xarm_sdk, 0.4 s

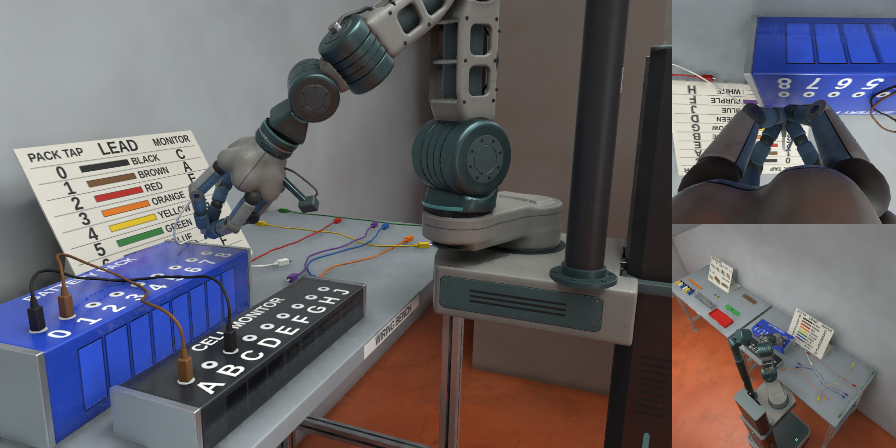R 455 334 153, 64 7 -76, 46 76 46, 3, tips 0 -5 157, 10 0 158, 0 17 155, -17 0 155. Base. Camera -119 1043 360, 45 -87 -23, -89 -46 -1
arm.set_servo_cartesian([455.2, 334.4, 152.9, 149.1, 27.0, 133.3])
arm.set_gripper_position(16)
arm.move_thumb(0.0, -5.3, 156.6)
arm.move_index(10.4, 0.0, 157.7)
arm.move_middle(0.0, 16.6, 155.3)
arm.move_ring(-17.4, 0.0, 155.4)
base.move(0.0, 0.0, 0.0)

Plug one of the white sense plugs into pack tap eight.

arm.set_servo_cartesian([455.9, 334.2, 146.7, 150.0, 26.5, 133.7])
arm.set_gripper_position(0)
arm.move_thumb(0.0, 16.1, 141.5)
arm.move_index(-22.6, 0.0, 132.6)
arm.move_middle(0.0, -11.3, 136.1)
arm.move_ring(11.0, 0.0, 137.0)
